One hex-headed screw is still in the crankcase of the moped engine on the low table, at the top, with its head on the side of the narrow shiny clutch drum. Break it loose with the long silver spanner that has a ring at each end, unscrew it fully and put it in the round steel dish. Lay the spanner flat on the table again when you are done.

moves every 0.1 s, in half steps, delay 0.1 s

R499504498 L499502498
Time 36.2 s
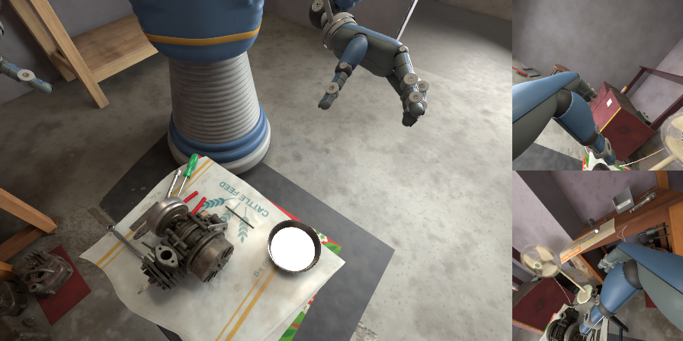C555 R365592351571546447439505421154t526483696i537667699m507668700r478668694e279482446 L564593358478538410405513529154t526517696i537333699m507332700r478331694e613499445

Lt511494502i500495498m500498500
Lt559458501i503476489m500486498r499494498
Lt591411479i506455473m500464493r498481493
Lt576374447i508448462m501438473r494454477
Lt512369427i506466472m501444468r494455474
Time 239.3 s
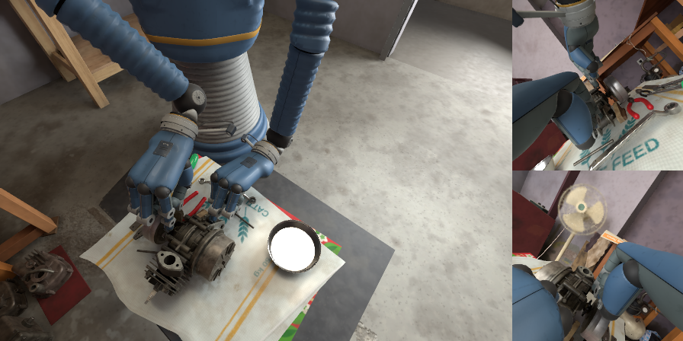C555 R448646310485586452475449417000t537570629i532576698m510570620r482564607e395525384 L474670325464570438547570553000t537430629i531419699m510430619r482435606e534546402

R467498442 L498530507
R467520442
R476524460
hold
R495506494
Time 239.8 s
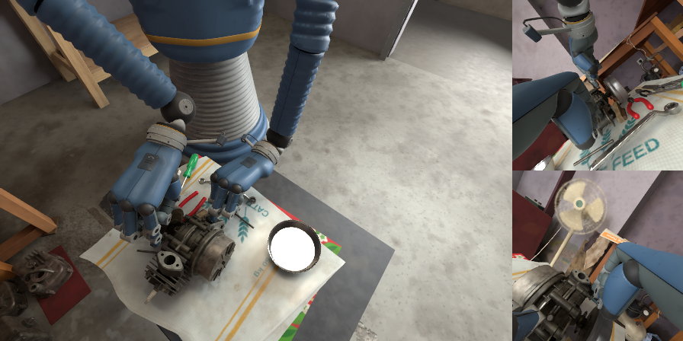C555 R442646300485587453475451417000t537570629i532577699m510570620r482564607e391524383 L474670325464570438548570553000t537430629i531419699m510430619r482435606e534546402

hold
hold
hold
R501516507500502500500
R506526518
R519530541500502500500
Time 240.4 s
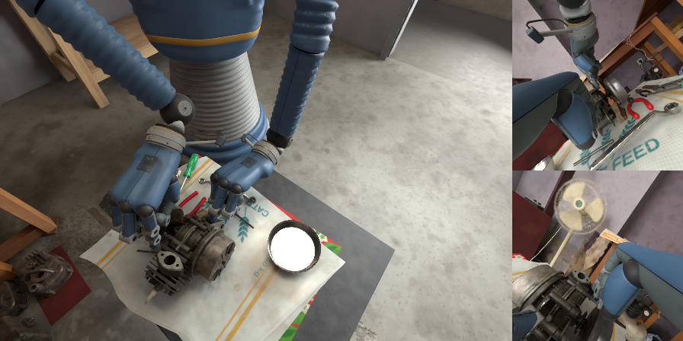C555 R442647300485587452474450417000t537570629i532577699m510570620r482564607e391525383 L474670325464570438548570553000t537430629i531419699m510430619r482435606e534546402

R532522557
R535502561
R533486555
R519474531i501492498 L496530508
R496474495i501491497e486474496 Li501506497
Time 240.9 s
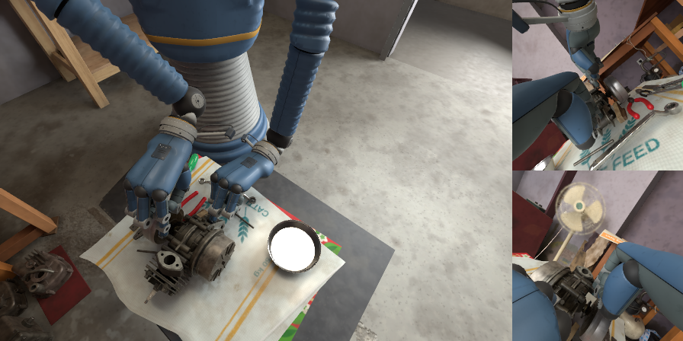C555 R447647310485586452474449418000t537571629i531581700m510570620r482564607e395526384 L474670325464570438547570553000t537430629i531419699m510430619r482435606e534546402

R469480451i500497499
R461500437i500499500
R469524451
R484538477i500499500
R507538515
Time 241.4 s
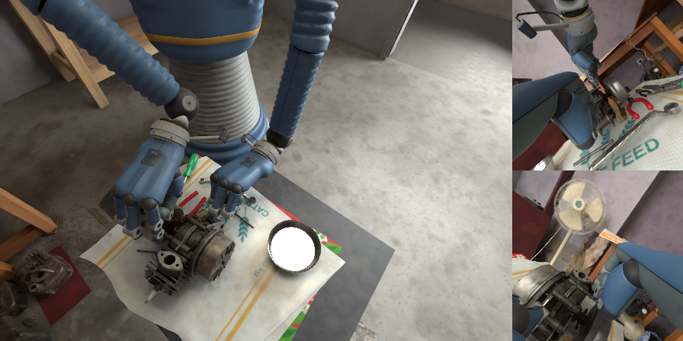C555 R443646302485587453474450417000t537570629i532577699m510570620r482564607e392524383 L474670325464570438548570553000t537430629i531419699m510430619r482435606e534546402

R526528546
R536504558 L499528508
R533486555i500497499
R519474531i502489497
R496474495i502487496 L496530508
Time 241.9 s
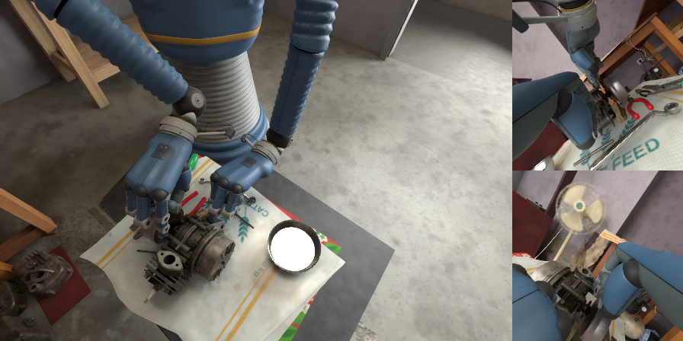C555 R447647310485586452474449418000t537571629i531583700m510570620r482564607e395526384 L474670325464570438548570553000t537430629i531419699m510430619r482435606e534545402

R470480452i501497499
R462500436
R470524449i500502501
R486538476e502532503 L499530508
R508540517i500499500e512534506
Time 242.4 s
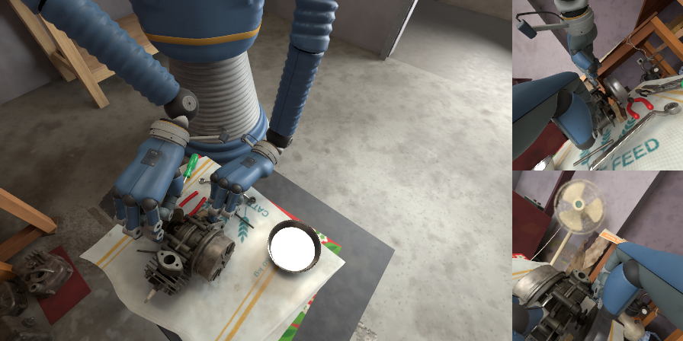C555 R443646302485587453474450417000t537571629i532577699m510570620r482564607e392523383 L474670325465570438548570553000t537430629i531419699m510430619r482435606e534546402

R524530547i500499500e525528506
R534504560e521506504
R533486555e521488501
R519472531i501489497e510474497
R499472496i502486496e496468495 L496530508
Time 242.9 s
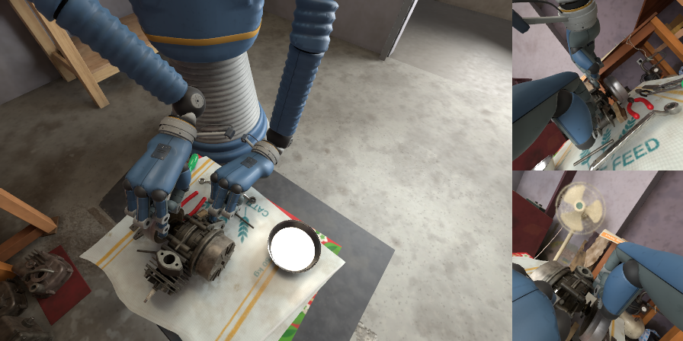C555 R447647310485586452474449418000t537571629i531583700m510570620r482564607e394527384 L474670325464570438548570553000t537430629i531419700m510430619r482435606e534545402

R470480452i500496499e481480495
R462500436i500499500 Li501507497
R468526449i500501500
R483540475
R508540517i500501500
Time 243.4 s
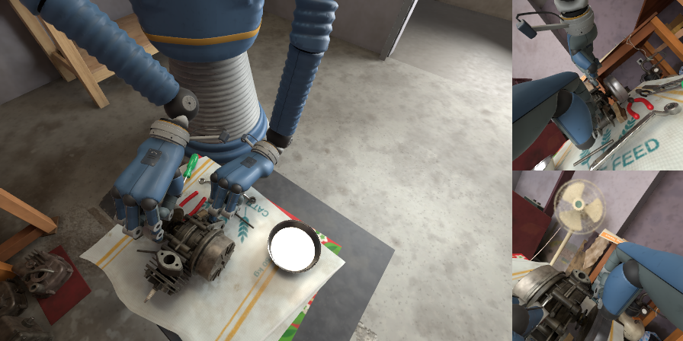C555 R443646302485587453474450417000t537571629i532577698m510570620r482564607e392524383 L474670325465570438547570553000t537430629i531419700m510430619r482435606e534546402

R527528547i500499500
R534504560i500499500 L499530508
R532486557
R518476529i501493498
R496476495i501492498 L496530508i501507497
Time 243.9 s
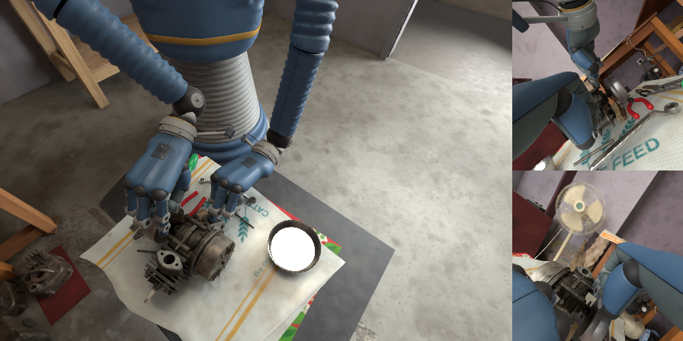C555 R447647310485586452474450418000t537571629i531580699m510570620r482564607e394526384 L474670325464570438548570553000t537430629i531419700m510430619r482435606e534546402

R472480451i500498499
R461498437
R469524451
R483540475
R508540517i500499500e512534506
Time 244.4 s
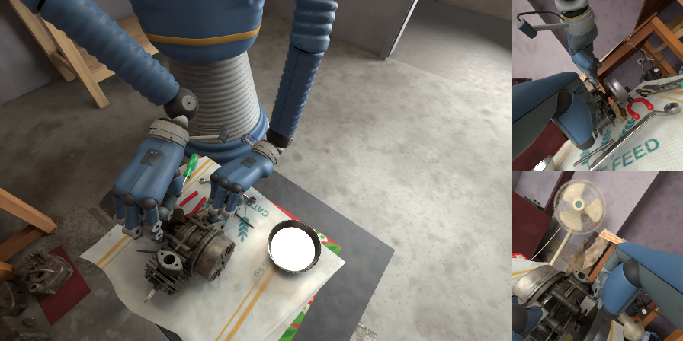C555 R443646302485587453474450417000t537571629i532576698m510570620r482564607e392523383 L474670325465570438547570553000t537430629i531419700m510430619r482435606e534546402

R527530547
R534504560i500501500 L499530508
R533486555i501496499
R519476531
R499476496i501493498 L496530508
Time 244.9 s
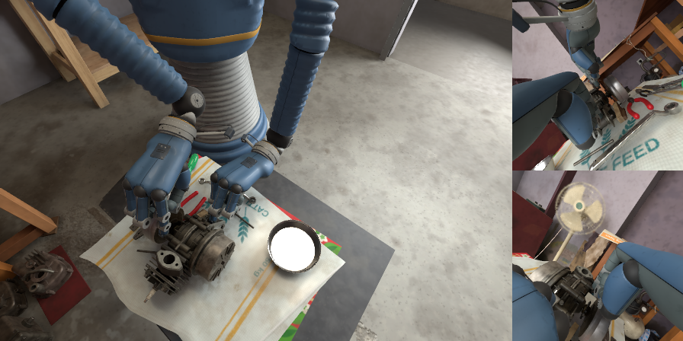C555 R447647310485586452474450418000t537571629i532578699m510570620r482564607e394526384 L474670325464570438548570553000t537430629i531419700m510430619r482435606e534546402

R472480451
R462500436i500499500
R469524451
R484540477i500499500
R508540517i499500500
